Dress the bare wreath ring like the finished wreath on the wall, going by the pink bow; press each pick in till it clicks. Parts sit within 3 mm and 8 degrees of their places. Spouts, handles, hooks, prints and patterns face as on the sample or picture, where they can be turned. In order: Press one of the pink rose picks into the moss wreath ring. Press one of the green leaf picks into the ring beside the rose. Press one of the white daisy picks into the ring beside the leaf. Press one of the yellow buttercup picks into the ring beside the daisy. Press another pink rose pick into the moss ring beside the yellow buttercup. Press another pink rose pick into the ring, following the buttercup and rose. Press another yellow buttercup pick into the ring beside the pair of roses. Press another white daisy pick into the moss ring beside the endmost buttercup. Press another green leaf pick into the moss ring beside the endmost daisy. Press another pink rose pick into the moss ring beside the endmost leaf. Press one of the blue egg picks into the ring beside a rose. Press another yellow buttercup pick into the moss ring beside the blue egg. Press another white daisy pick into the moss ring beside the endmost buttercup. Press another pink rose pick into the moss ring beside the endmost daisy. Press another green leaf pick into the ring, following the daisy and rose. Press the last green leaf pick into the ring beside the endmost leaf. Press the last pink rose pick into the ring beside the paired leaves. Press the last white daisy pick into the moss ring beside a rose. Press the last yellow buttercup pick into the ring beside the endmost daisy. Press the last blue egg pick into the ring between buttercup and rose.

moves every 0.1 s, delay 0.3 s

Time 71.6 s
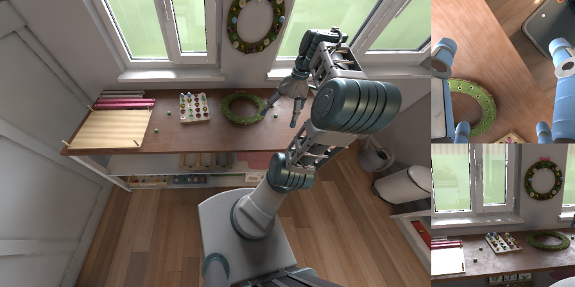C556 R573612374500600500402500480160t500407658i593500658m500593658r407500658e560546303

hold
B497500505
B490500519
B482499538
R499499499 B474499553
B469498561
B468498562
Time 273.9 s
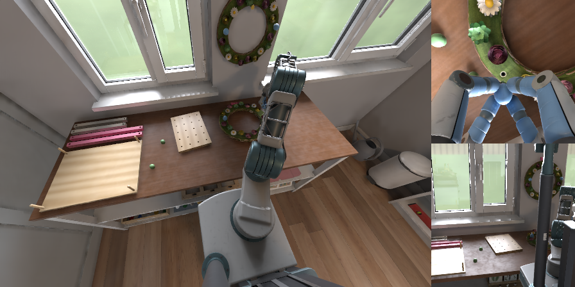C556 R579652428500600503464497593020t500480657i520500657m500518657r482500657e556571359

hold
R499500500
Ri477500486m499476486
Rm499476486
Rm499476486
Rm499476486
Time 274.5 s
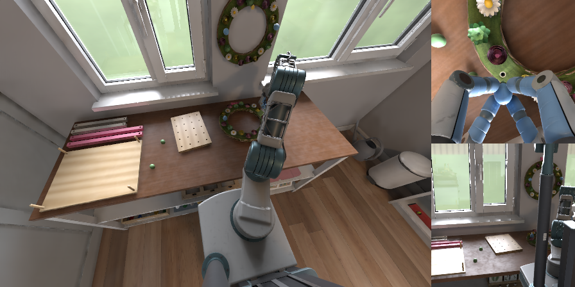C556 R579652428500600503464497593020t500480657i520500657m500518657r482500657e556570359

R500504500m499476486
R501513502m499476486
R501519503m499476486
R501519502m498476486
R500516500m498476486
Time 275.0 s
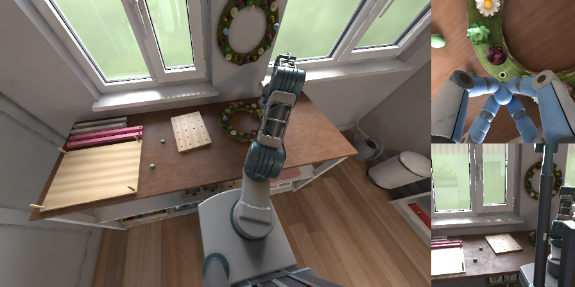C556 R579653428500600503464497593020t500480657i520500656m500518657r482500657e556571360

R500514499m498476486
R500514500m498476486
R500514500m498476486
R500514500m498476486
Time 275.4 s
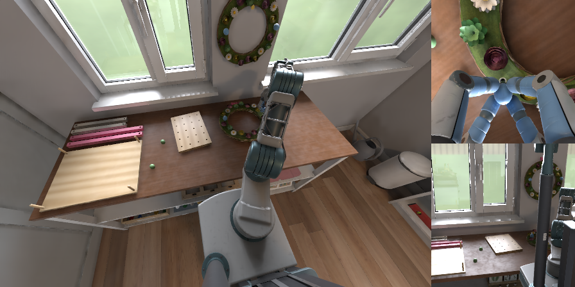C556 R579662429500600503464497593020t500480657i520500656m500518657r482500657e557574362

R499513500m498476487
R500515501t500517491i474500484m498473484r528500483
Rt500520489i471500483m500469480r531500480
Rt500522487i468500480m500467477r534500477
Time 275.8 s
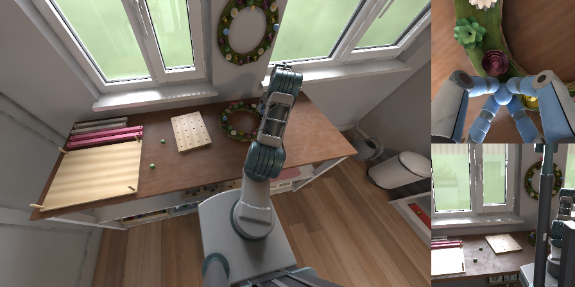C556 R579665429500600504464496593019t500480657i520500656m500518657r482500657e557575363

hold
Rt500521488m500467478
R500509500
R500499500
R500494500
R500494500
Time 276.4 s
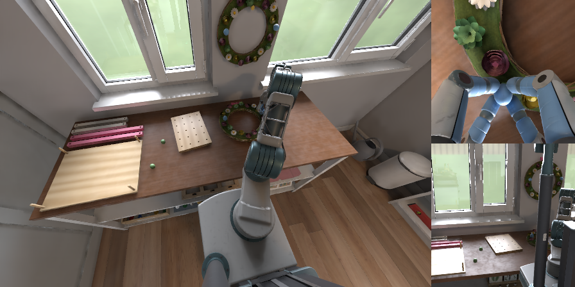C556 R579665429501600504464496593019t500480656i520500656m500518657r482500657e557575363

hold
hold
hold
R500500500t500511495i483500492m500482491r518500491
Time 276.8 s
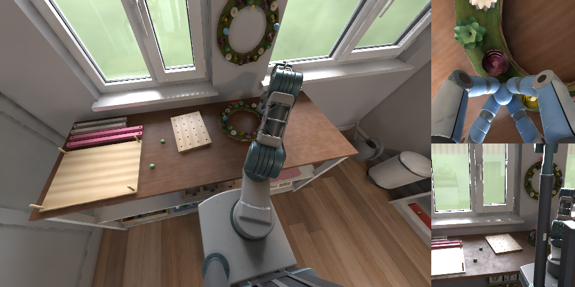C556 R579664429500600503464497593019t500480656i520500656m500518657r482500657e557574362

R500501500t500499500i500500499m500499500r500500499
R500496500t500498500i502500500m500502500r498500500
R500487500t500496500i504500500m500504500r496500500
R500476499m500503499
R499468498t500498500m500506500r494500500
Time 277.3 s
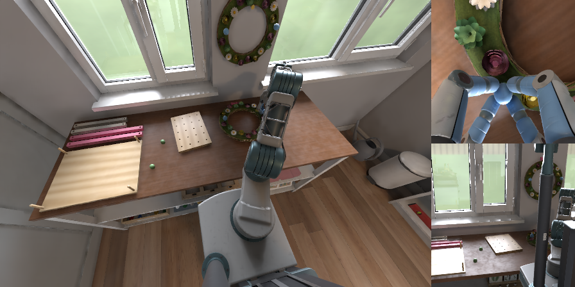C556 R579665429500600503464497593022t500478657i522500657m500519658r480500657e557575362

R498461492t500498501i502500501
R496457484r496500500
R493461473t500498501i502500501m500502500
R491468465
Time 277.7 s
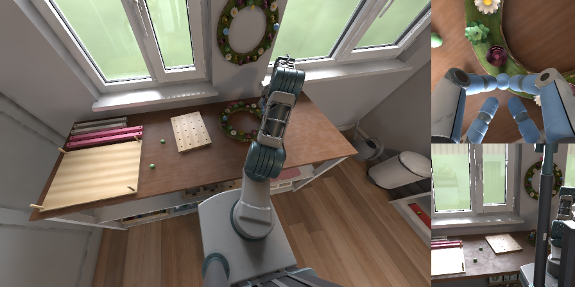C556 R579653428500600504464497593029t500475656i525500657m500524657r476500657e556572360

R489477458
R489484456
R491492464
R494497475
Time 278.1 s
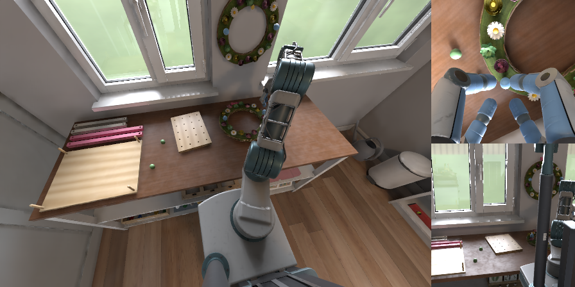C556 R575637414500600504464496593034t500474657i526500658m500527657r473500657e551557344

R497500487
hold
hold
hold
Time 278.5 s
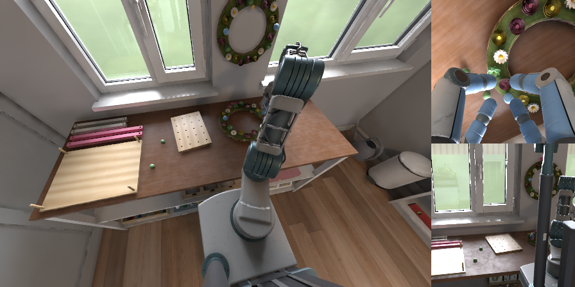C556 R572634402500600504464496593034t500473657i526500658m500527657r473500657e547551334

hold
hold
hold
hold
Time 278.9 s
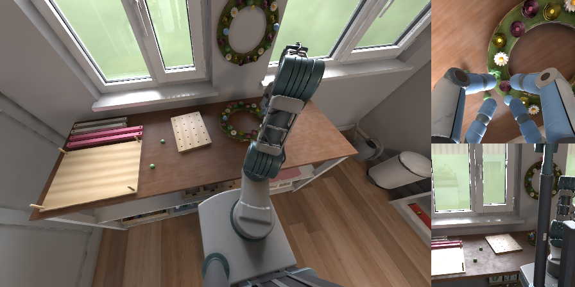C556 R572635402500600503464497593034t500473657i526500658m500527657r473500657e547551335

hold
hold
hold
hold
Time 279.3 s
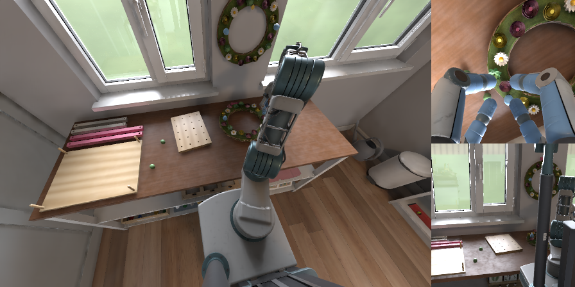C556 R572635402500600503464497593034t500473657i526500658m500527657r473500657e547551335

hold
hold
hold
hold
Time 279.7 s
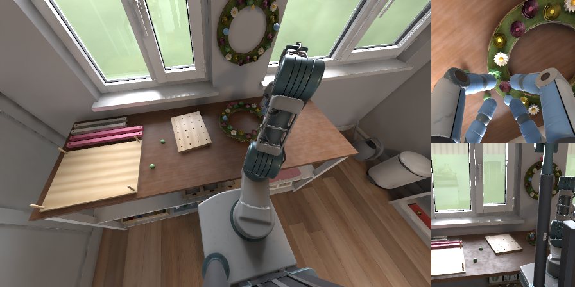C556 R572635402500600503464497593034t500473657i526500658m500527657r473500657e547551335

done
